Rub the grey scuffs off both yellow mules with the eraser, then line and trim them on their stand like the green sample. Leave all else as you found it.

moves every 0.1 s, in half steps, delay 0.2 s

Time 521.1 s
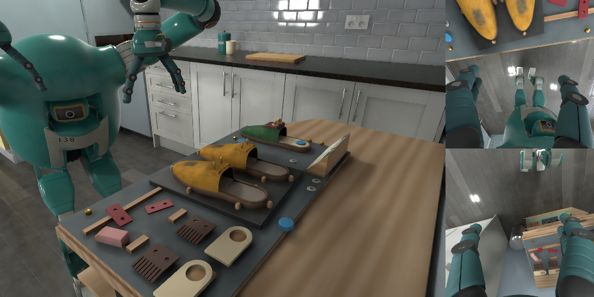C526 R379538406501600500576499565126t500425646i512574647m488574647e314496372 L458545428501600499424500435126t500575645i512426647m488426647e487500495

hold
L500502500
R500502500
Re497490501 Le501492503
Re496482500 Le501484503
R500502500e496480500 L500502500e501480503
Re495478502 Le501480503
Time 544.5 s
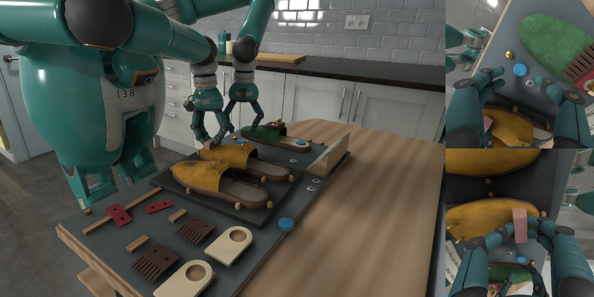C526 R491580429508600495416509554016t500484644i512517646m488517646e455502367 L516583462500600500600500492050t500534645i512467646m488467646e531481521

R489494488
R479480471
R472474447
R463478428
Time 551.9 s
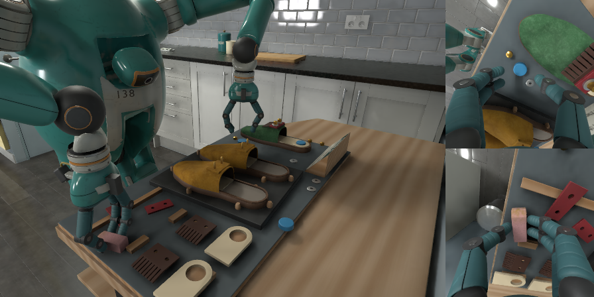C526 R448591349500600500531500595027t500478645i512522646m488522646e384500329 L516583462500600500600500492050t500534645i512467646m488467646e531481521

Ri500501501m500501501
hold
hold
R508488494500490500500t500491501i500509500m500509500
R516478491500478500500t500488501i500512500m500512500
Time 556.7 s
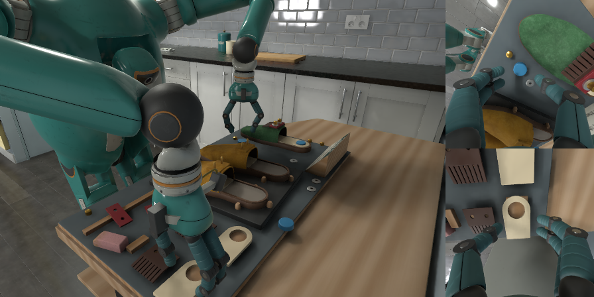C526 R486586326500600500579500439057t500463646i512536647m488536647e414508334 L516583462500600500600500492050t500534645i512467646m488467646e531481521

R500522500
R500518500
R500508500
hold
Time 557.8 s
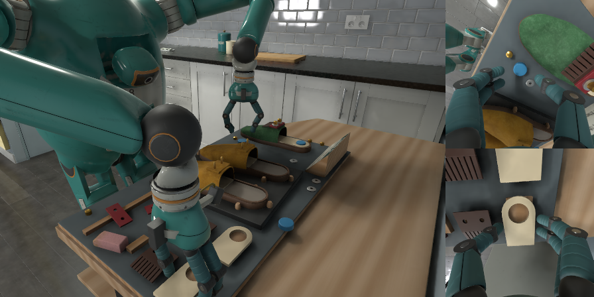C526 R485591326500600500579500439052t500466646i512534647m488535647e415509335 L516583462500600500600500492050t500534645i512467646m488467646e531481521

Rt500502500
hold
Ri500499500
Rt500502499
Ri500498499m500498499
Rm500498500
Ri500498500
hold
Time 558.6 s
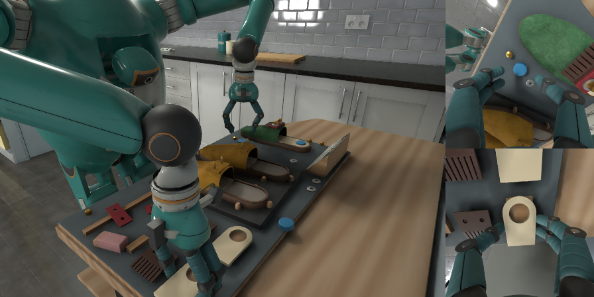C526 R485591326500600500579500439050t500467645i512534647m488534647e415509335 L516583462500600500600500492050t500534645i512467646m488467646e531481521

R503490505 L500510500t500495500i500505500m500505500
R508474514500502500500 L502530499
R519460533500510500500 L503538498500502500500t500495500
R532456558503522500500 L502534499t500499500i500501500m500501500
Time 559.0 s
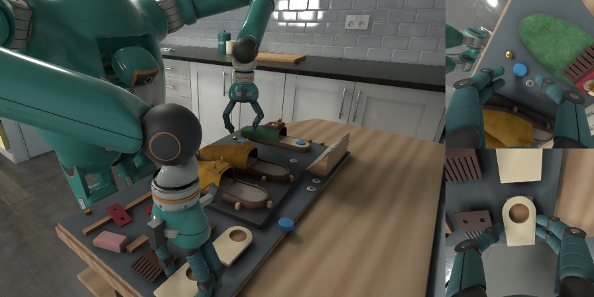C526 R485590327500600499579500439050t500467645i512534647m488534647e415508335 L516584462500600500600500492046t500532646i512469646m488469646e532483520

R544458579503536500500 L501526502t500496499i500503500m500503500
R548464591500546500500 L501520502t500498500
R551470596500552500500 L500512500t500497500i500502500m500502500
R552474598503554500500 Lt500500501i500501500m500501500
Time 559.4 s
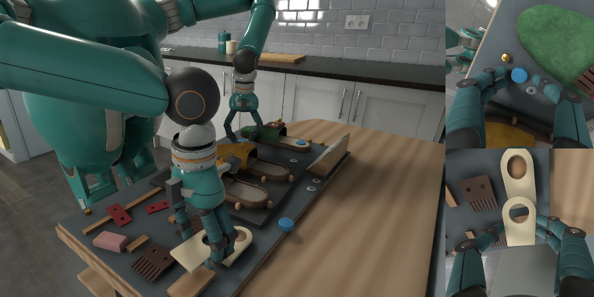C526 R493580341500600500564500424050t500467645i512534647m488534647e422504338 L517591462500600500600500491039t500528645i512472646m488472646e533487518

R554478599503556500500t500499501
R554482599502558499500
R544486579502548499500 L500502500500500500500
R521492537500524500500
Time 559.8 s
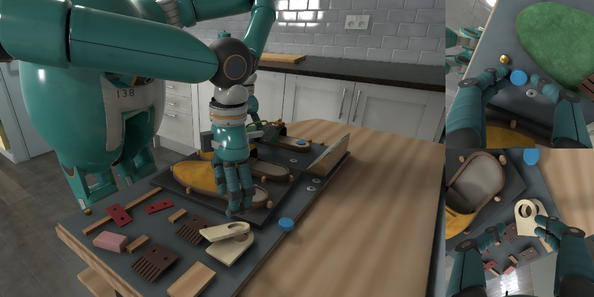C526 R504575363499600500528500404048t500467646i512532647m488533647e435502346 L517592462500600500600500491036t500527646i512474646m488474646e533487517

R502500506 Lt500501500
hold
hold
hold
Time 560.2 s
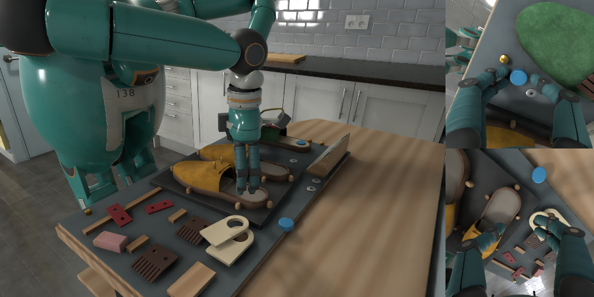C526 R508574370500600500512500401049t500466646i512532647m488533647e438502349 L517592462500600500600500491036t500527646i512474646m488474646e533487517

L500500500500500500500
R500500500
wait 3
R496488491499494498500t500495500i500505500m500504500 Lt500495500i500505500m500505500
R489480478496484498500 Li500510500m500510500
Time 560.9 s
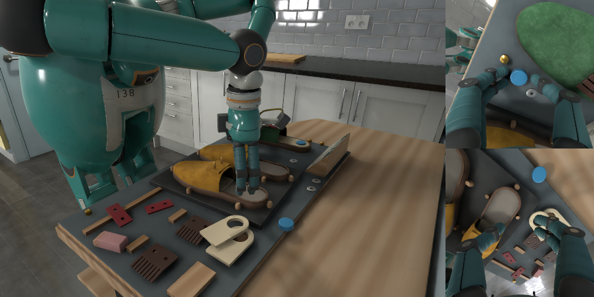C526 R508574370500600500512500401049t500466646i512532647m488533647e438502349 L517592462500600500600500491036t500527645i512474646m488474646e533487517

R483490466495468496500 Lt500495500i500504500m500504500
R476508456491456494500 Lt500495500i500505500m500505500
R474524453491452494500 Lt500495500i500503500m500503500
R476532456491454494500 Lt500497499i500502499m500502499
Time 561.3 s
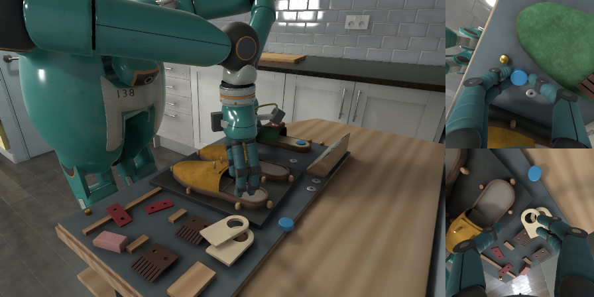C526 R505572363503600496534495406057t500462646i512537647m488536647e433500344 L517592462501600500600499491025t500522646i512480646m488480646e533487517

R483536466492464496500 Lt500496498i500503499m500503499
R488534477493476497500 L498502501
R494528487 Lt500495499i500504500m500504500
R498518494 Lt500496499m500504499
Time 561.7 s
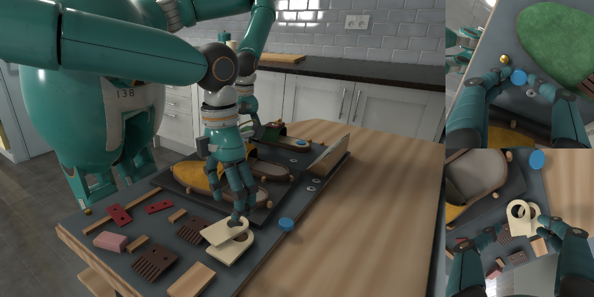C526 R501579355508599492558489419058t500462646i512537647m488536647e427503340 L517592462501600500600499491022t500520645i512481646m488481646e533487517

R500508500500500500500
Li500503499
R500500500
hold
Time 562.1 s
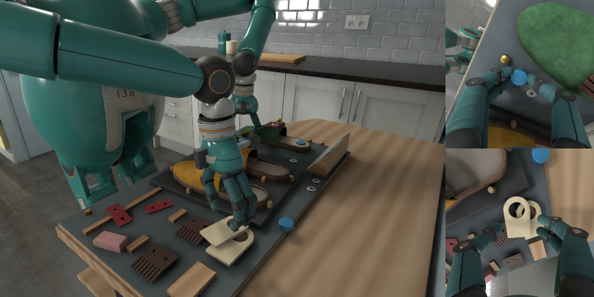C526 R501582355509599492559488420058t500462646i512537647m488536647e426505340 L517592462500600500600500491022t500521645i512482647m488482646e533487517

R500502500
R501512502501500502500
R502522503
R501526502500500503500
R500526500
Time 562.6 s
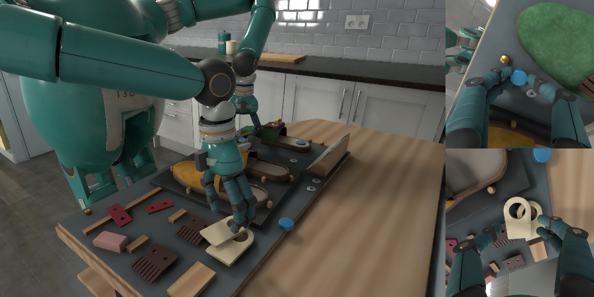C526 R501584355508599492559489420058t500462646i512537647m488536647e427506341 L517592462500600500600500491022t500520645i512482646m488482646e533487517

R500522500
R500514500
R500506500
R500502500
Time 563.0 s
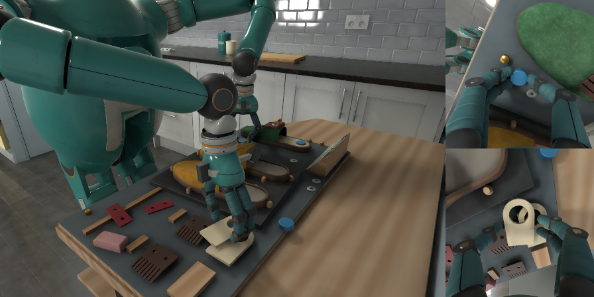C526 R501589355507599492559489420058t500462646i512537647m488536647e428509342 L517592462500600500600500491022t500520645i512482646m488482646e533487517

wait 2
Rt500505500i500495500m500495500
hold
Rt500502499i500498499m500498499
Rt500503499i500498499m500498499
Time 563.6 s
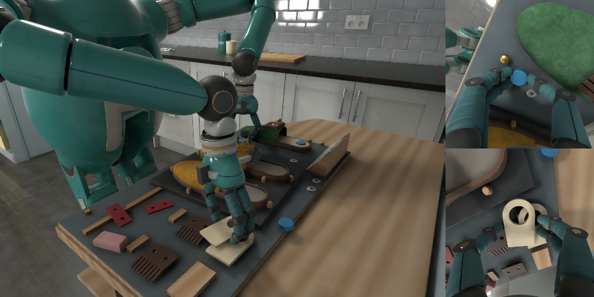C526 R501589355507599492559489420052t500465646i512534647m488534647e428509342 L517592462500600500600500491022t500520645i512482646m488482646e533487517

Rm500498499
Ri500498500m500498500
hold
hold
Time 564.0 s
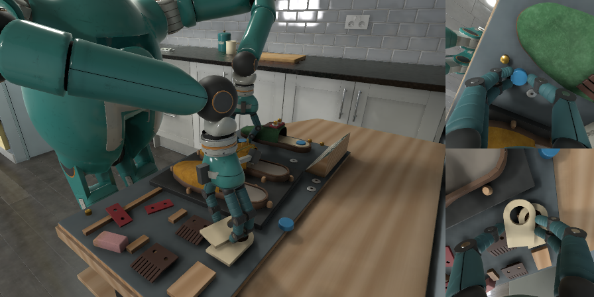C526 R501589355507599492559489420049t500467645i512533646m488532646e428509342 L517592462500600500600500491022t500520645i512482646m488482646e533487517

R503480505 L500478497
R508460514502504499500 L505454494500506500500
R520448535502516499500m500500501 L513434484500524500500
R531448557504530499500 L517430476500544500500
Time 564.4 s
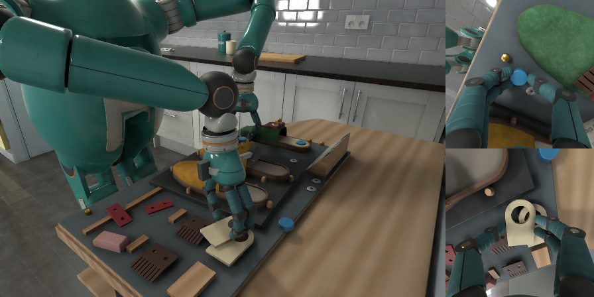C526 R502585356507599492558489419047t500467645i512532646m488531646e428506342 L517587461501600500599499490022t500520645i512482646m488482646e532485519

R531460557506534501500 L518446477500546500500
R516484530503520500500 L509478489500526500500
R503498508500506500500m500500499
L499500498
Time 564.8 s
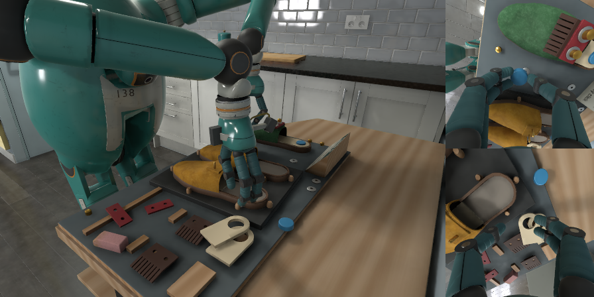C526 R507577366506600493541491409047t500467645i512532646m488532647e435503346 L520576457501600500593499463022t500520645i512482646m488482646e531479520

hold
hold
R492498481500494503500t500494500i500505500m500505500
R481498462498486504500
